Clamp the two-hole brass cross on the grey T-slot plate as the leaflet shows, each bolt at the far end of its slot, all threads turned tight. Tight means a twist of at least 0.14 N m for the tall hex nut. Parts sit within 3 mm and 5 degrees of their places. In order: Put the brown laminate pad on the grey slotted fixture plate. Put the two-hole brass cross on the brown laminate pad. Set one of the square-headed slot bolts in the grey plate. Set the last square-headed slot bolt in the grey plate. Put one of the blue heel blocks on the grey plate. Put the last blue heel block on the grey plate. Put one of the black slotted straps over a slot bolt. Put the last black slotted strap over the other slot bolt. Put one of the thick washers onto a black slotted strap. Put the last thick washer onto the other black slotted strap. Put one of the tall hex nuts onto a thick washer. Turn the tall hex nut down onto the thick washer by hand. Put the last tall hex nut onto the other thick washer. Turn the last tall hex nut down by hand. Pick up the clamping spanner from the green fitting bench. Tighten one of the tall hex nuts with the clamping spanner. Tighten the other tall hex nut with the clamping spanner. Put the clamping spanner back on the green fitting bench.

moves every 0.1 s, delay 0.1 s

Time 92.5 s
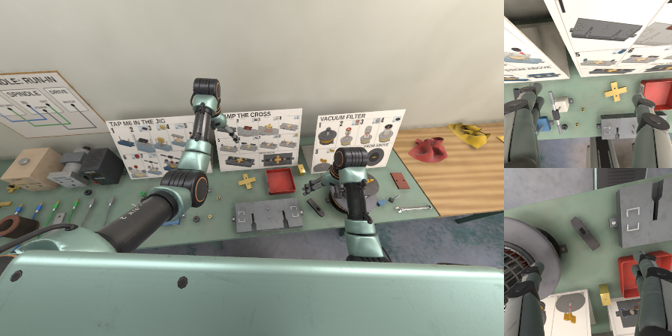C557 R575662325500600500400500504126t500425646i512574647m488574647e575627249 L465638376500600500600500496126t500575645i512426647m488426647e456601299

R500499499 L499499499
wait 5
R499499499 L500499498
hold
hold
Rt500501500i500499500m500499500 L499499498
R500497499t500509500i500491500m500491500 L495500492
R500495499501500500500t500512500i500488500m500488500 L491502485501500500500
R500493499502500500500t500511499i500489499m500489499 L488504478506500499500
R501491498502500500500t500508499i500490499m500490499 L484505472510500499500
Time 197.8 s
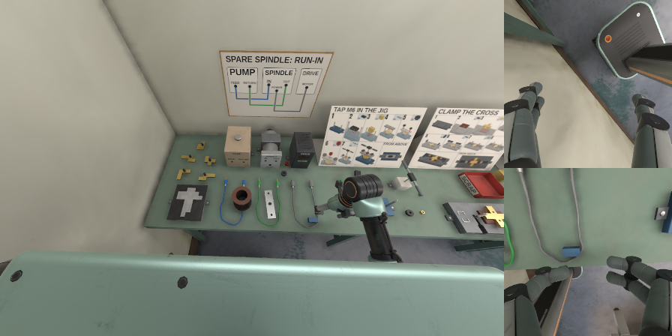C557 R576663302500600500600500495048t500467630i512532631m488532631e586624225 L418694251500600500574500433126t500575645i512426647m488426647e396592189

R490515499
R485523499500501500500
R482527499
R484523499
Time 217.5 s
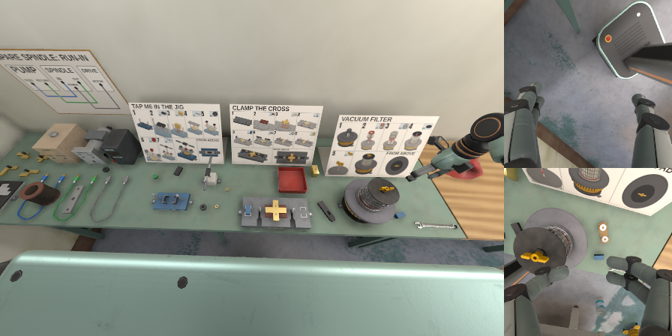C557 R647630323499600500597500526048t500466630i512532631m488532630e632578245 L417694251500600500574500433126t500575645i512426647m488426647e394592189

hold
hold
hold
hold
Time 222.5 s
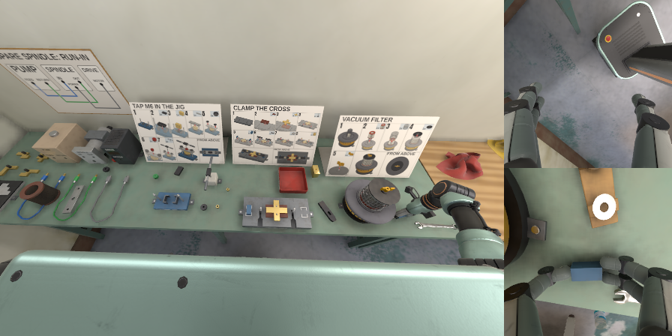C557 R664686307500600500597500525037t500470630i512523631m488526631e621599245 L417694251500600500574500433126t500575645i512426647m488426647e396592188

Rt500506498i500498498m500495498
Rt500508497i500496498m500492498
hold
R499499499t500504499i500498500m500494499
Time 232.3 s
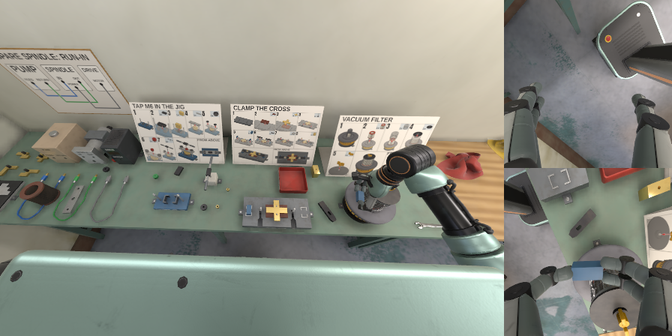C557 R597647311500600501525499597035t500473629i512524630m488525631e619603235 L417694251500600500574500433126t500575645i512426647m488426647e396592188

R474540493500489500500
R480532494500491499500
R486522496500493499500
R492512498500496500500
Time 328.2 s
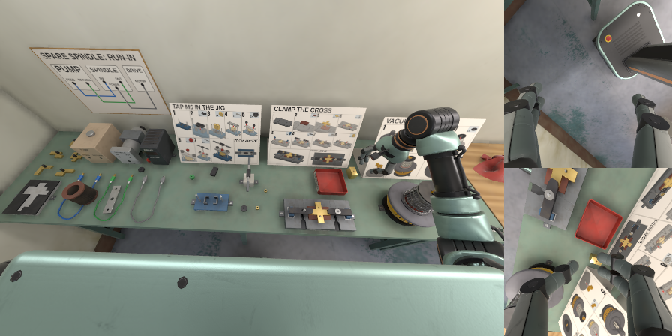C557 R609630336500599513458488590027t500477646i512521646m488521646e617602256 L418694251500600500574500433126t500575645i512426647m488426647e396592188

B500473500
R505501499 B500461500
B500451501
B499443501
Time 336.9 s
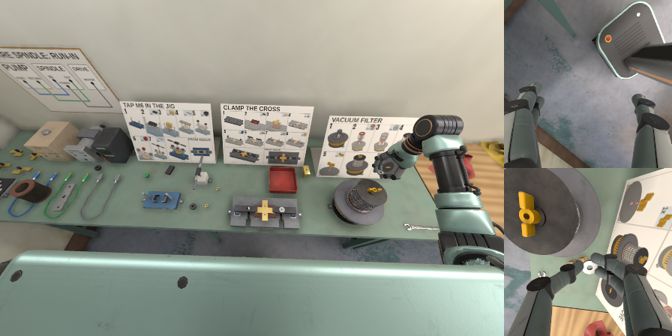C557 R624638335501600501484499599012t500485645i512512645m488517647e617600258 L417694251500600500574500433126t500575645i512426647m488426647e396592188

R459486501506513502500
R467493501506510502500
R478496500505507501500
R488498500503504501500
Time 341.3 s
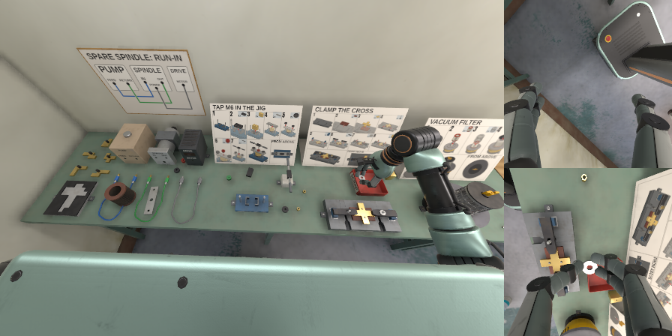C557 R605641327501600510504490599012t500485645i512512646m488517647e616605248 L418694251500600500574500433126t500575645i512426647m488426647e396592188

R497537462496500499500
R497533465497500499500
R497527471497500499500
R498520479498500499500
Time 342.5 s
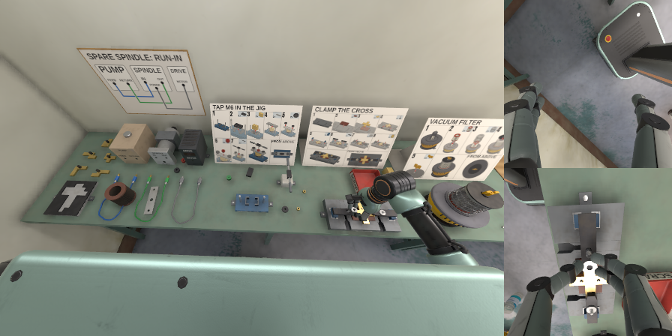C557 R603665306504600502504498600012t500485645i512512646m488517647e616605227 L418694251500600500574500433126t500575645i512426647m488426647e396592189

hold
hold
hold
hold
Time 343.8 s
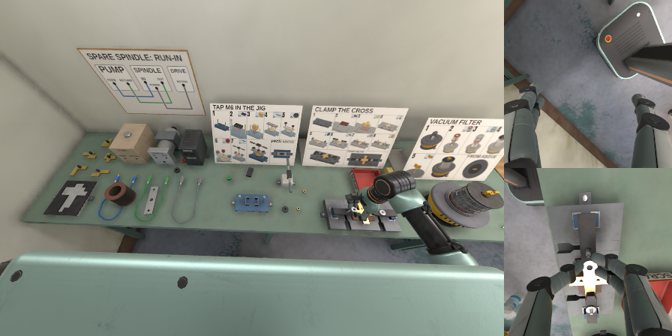C557 R603665306504600502504498600013t500485645i512513646m488517647e616605227 L418694251500600500574500433126t500575645i512426647m488426647e396592189

R492499500500499501500
R492499499
R493499499
hold
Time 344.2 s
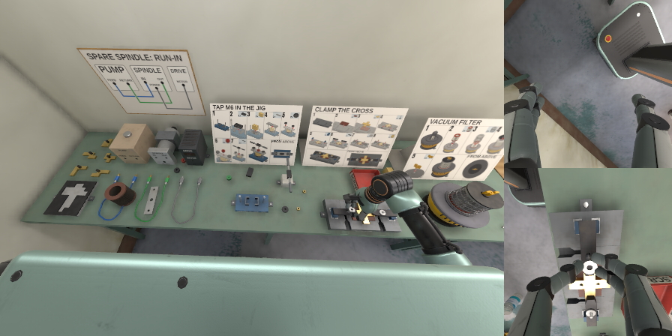C557 R601665306503600502503498600013t500485645i512513646m488517647e614607227 L418694251500600500574500433126t500575645i512426647m488426647e396592189

hold
hold
R499501500
R499503500
R500504500501501500500
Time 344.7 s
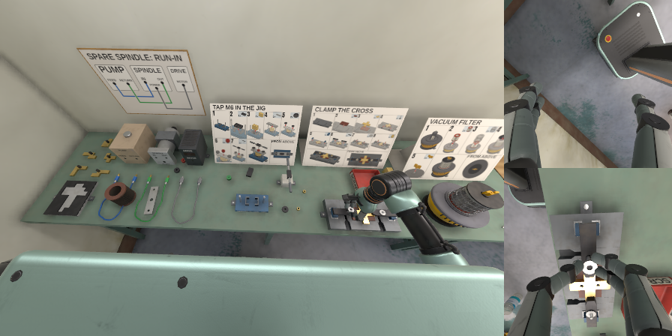C557 R600665306503600502503498600013t500485645i512513646m488517647e613608227 L418694251500600500574500433126t500575645i512426647m488426647e396592189

R500504500
R500504499500500500500
R500504499
R500504500
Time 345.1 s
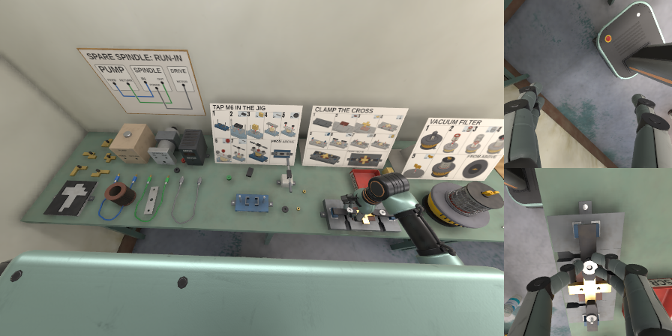C557 R600667306503600503504497600013t500485645i512513646m488517647e612609227 L418694251500600500574500433126t500575645i512426647m488426647e396592189

R500504500
R499503500
R500499499
hold
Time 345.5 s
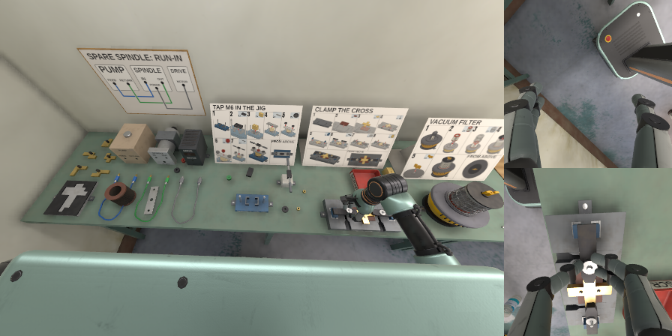C557 R600669307503600503504497600012t500485645i512512645m488517647e611610227 L418694251500600500574500433126t500575645i512426647m488426647e396592189

hold
hold
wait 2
Rt500503499m500495498
Rt500501500m500499500
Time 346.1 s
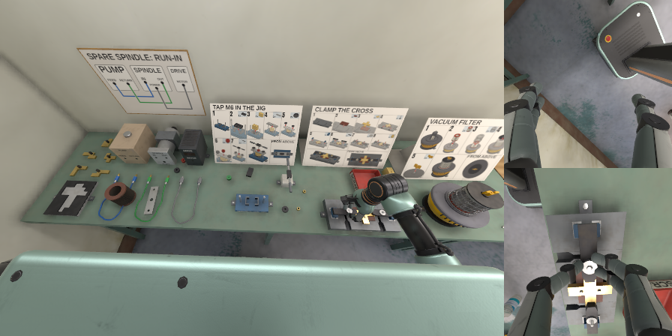C557 R600669306503600503504497600013t500485645i512513645m488517647e611610227 L418694251500600500574500433126t500575645i512426647m488426647e396592189

Rt500499500i500501500m500501500
Rt500497500i500503500m500502500
Rt500496500i500505500m500503500
Rt500494500i500507501m500505500
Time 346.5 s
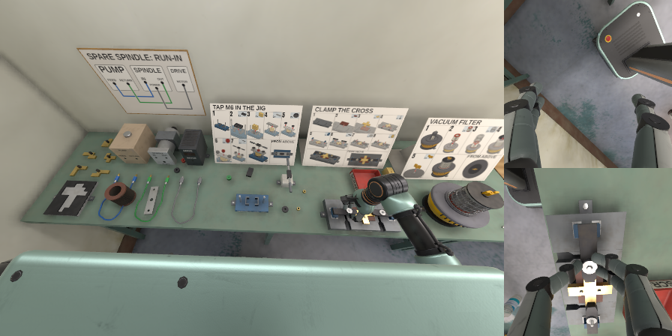C557 R600669306503600503504497600016t500483646i512514645m488519647e611610226 L418694251500600500574500433126t500575645i512426647m488426647e396592189

Ri500506501m500502500
hold
hold
hold
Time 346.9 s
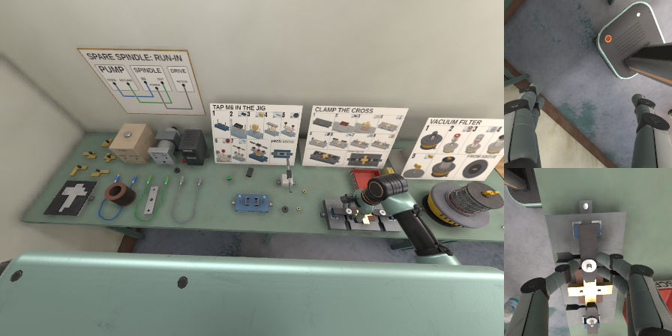C557 R600669306503600503504497600027t500477646i512520646m488522647e611610226 L418694251500600500574500433126t500575645i512426647m488426647e396592189

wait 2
R499497500
R499492499499500501500
R498488501498498502500
R495488505498494502500
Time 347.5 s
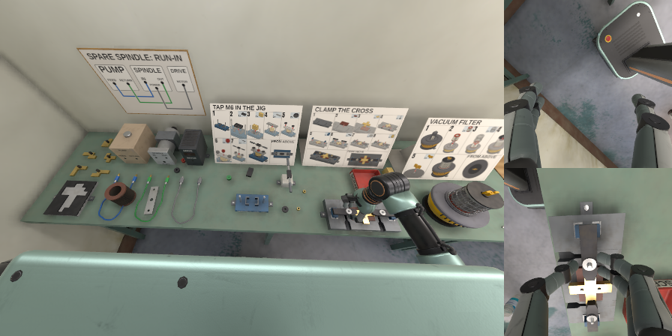C557 R600666306502600502504498600027t500477646i512521646m488522647e612609227 L418694251500600500574500433126t500575645i512426647m488426647e396592189

R489489510498488502500
R481493515499481501500
R475497519500475500500
R472498521500472500500
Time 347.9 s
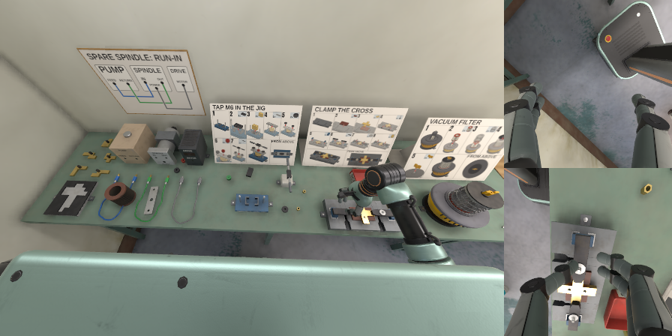C557 R593663311500600500481500598027t500477646i512521646m488522647e607614233 L417694251500600500574500433126t500575645i512426647m488426647e396592189

R471500522500471500500
R471504522500472500500
R472507521500471500500
R474508519500471499500
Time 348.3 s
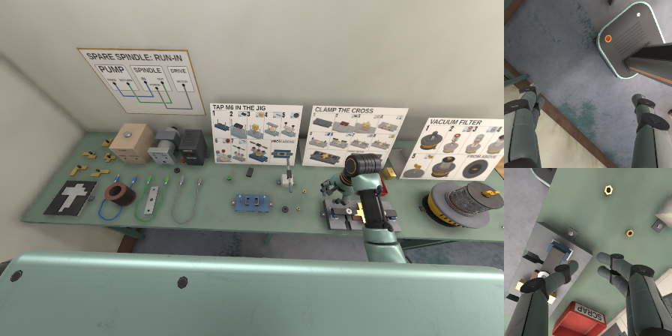C557 R581664321499600499442500581027t500477646i512521646m488522647e587625243 L418694251500600500574500433126t500575645i512426647m488426647e396592188

R474510520501471499500
R473514521501473500500
R474516520500475500500
R478516516500478500500
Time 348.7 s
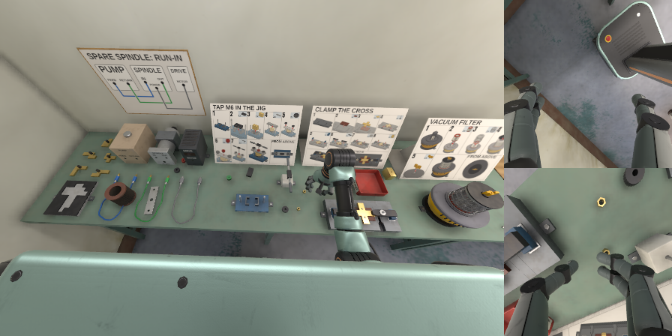C557 R569670330500600499413500550027t500477646i512521646m488522647e569628252 L418694251500600500574500433126t500575645i512426647m488426647e396592188

R485513511501484500500
R492509507501490500500
R496508503500495500500
R499508500
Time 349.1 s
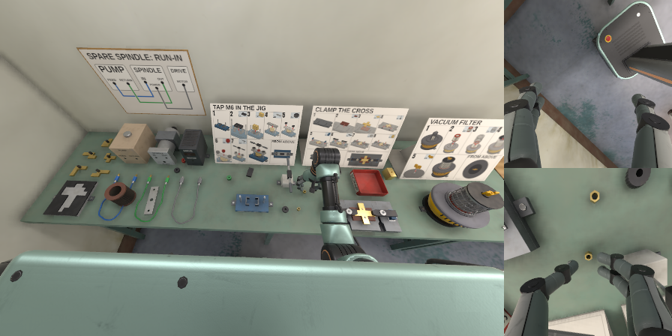C557 R563675335500600499405500530027t500477646i512521646m488522647e561627257 L418694251500600500574500433126t500575645i512426647m488426647e396592188

R500506500
R500502499501500500500
R500500499
hold
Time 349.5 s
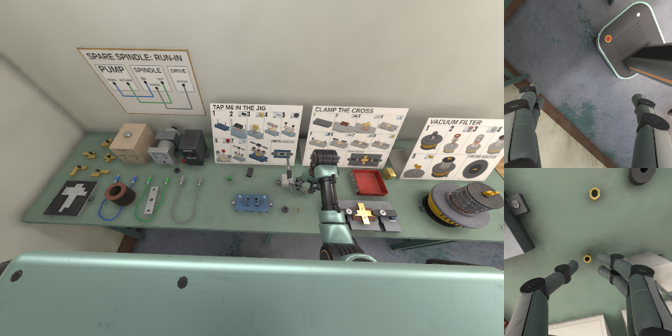C557 R563677335500600500404500529027t500477646i512521646m488522647e560627257 L418694251500600500574500433126t500575645i512426647m488426647e396592188

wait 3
R501499499
hold
hold
R501500499t500504500i500498501m500496500
R502500498t500504499i500499500m500497499
Rt500503500i500498500m500497500
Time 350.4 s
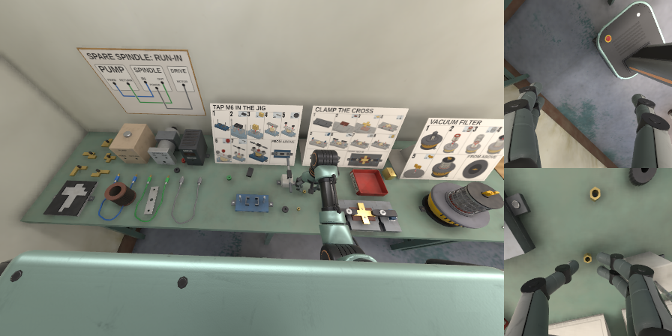C557 R563678335500600500404500529024t500479646i512520647m488520647e560627256 L418694251500600500574500433126t500575645i512426647m488426647e396592188

R502499498500499501500t500503499i500498499m500497499
R503499498t500505499i500496499m500495499
Rt500501500i500498500m500499500
R501500498t500499501
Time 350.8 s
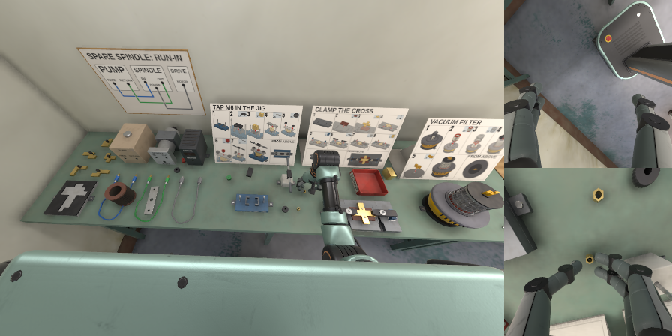C557 R564677335499600500404500528016t500484645i512517646m488516646e561627256 L418694251500600500574500433126t500575645i512426647m488426647e396592188

R500502499
R500503499m500501500
R501504500t500499500m500501500
R501505499
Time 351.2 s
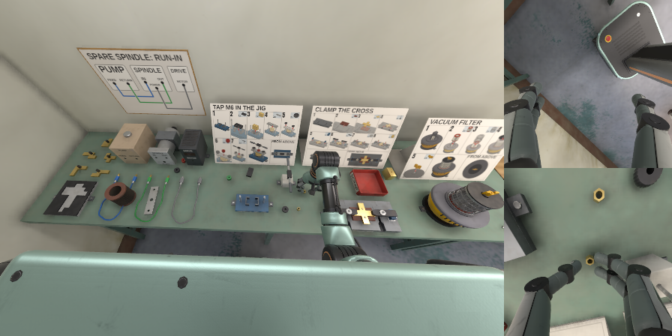C557 R564679334500600500404500529018t500482646i512517646m488517646e561627256 L418694251500600500574500433126t500575645i512426647m488426647e396592188

R501504499
R500504499
R500505500
R500505500
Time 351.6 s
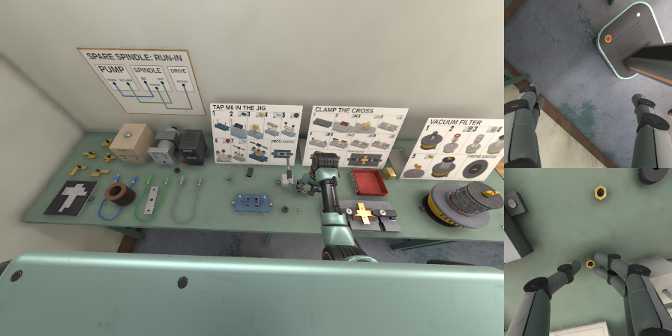C557 R564681334499600500404500529019t500481646i512517646m488517647e561627255 L418694251500600500574500433126t500575645i512426647m488426647e396592188

R501503499
R501503499
R501503499
R500502499
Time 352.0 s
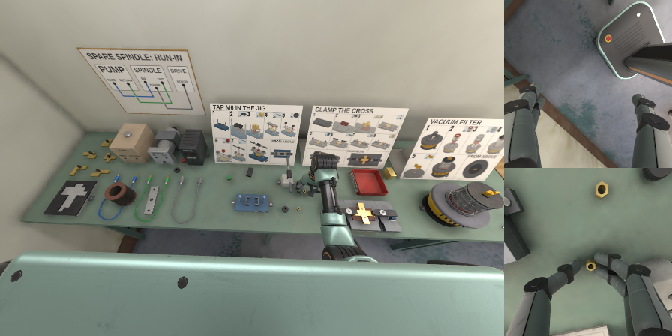C557 R564683335500600500404500529019t500481646i512517646m488517647e561627255 L418694251500600500574500433126t500575645i512426647m488426647e396592188

R500499499
hold
hold
hold
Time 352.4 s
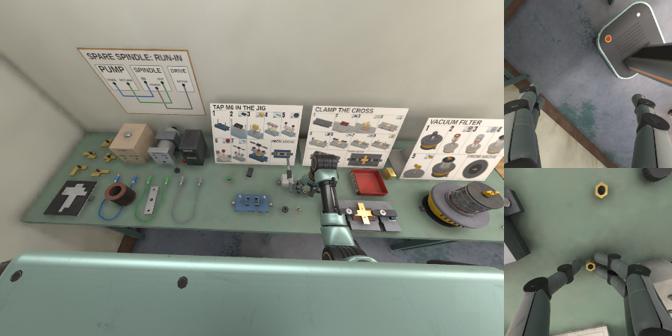C557 R564683334500600500404500528019t500481646i512517646m488517646e561627255 L418694251500600500574500433126t500575645i512426647m488426647e396592188

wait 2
Rt500505500i500496500m500495500
hold
Rt500505500i500495500m500495500
Rt500505500i500495500m500495500
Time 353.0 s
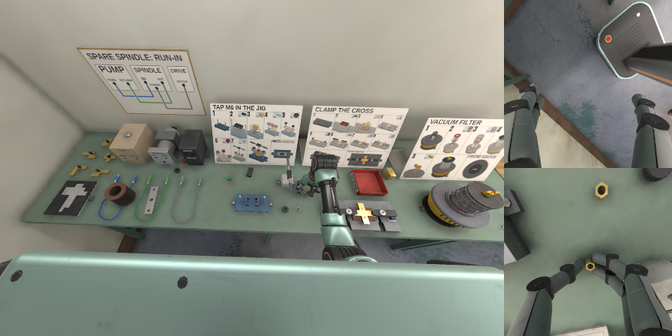C557 R564683334500600500404500529011t500485646i512514646m488514647e561627255 L418694251500600500574500433126t500575645i512426647m488426647e396592188

Rt500505500i500495500m500495500
Rt500505500i500495500m500495500
Rt500500499i500495500m500499500
Ri500494500
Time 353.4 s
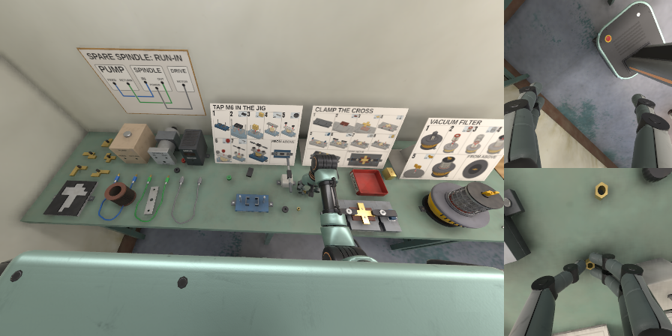C557 R564683334500600500404500529004t500489646i512510647m488510647e561627255 L418694251500600500574500433126t500575645i512426647m488426647e396592188

Rt500504499i500498499m500497499
Rt500509497i500498498m500495498
Rt500508498
Rt500505499m500496499
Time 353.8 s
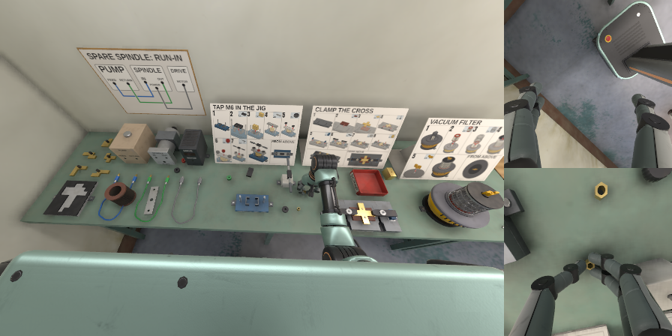C557 R564683334500600500404500529002t500490646i512509647m488509647e561627255 L418694251500600500574500433126t500575645i512426647m488426647e396592188

hold
hold
Rt500504498m500495498
R500497500
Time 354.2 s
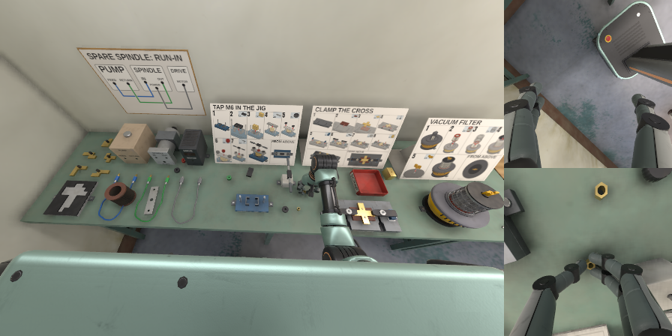C557 R564683334500600500404500529002t500490646i512509647m488510647e561627255 L418694251500600500574500433126t500575645i512426647m488426647e396592188

R500492499i500496499
R502485499
R504482497500498499500
R508481494500492499500
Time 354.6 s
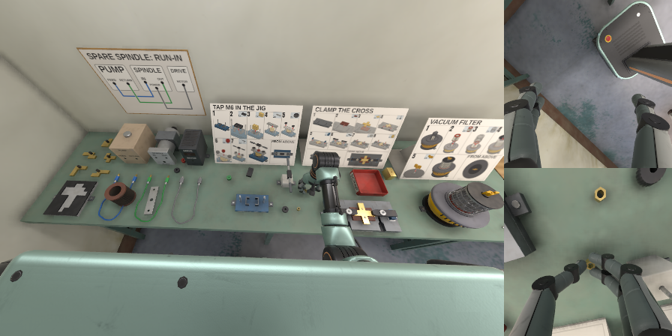C557 R564678334500600500404500528002t500490646i512509647m488509647e561627255 L418694251500600500574500433126t500575645i512426647m488426647e396592188

R513480490500484500500
R519479486500477501500t500505498i500496498
R525478482500473500500
R526482481500471500500
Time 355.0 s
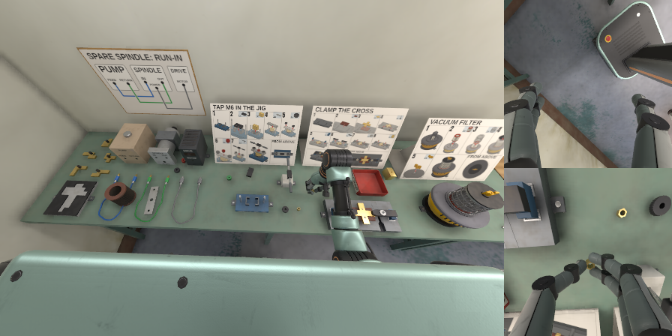C557 R571669329500600500400500501002t500490646i512509647m488509647e567628252 L418694251500600500574500433126t500575645i512426647m488426647e396592188

R524488482500470500500
R523492483500470500500
R523494483499470500500m500495498
R525494482499471500500
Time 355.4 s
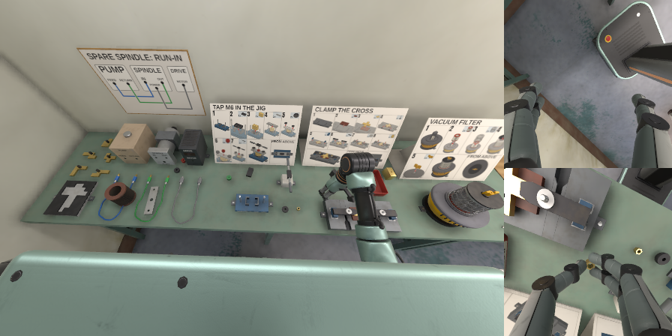C557 R581664322500600501410501456002t500490646i512509647m488509647e582626245 L418694251500600500574500433126t500575645i512426647m488426647e396592189

R528494479500471500500
R528494479500471501500
R525495482500470501500
R520496485500473500500
